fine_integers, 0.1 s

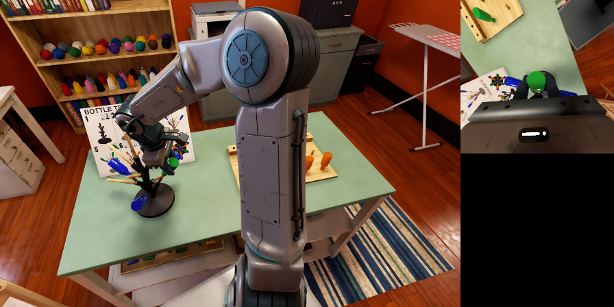R 466 55 271, 8 -21 -98, -80 57 -18, 33. Base. Head -28 46. Camera -22 112 789, 62 -33 -71, -47 -88 0
46618,5496,27067,14012,-27601,3437,3274,0,0,0,-4929,8024

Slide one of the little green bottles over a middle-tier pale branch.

47656,6299,24849,14245,-28335,3295,2936,10,-9,1,-4924,8024
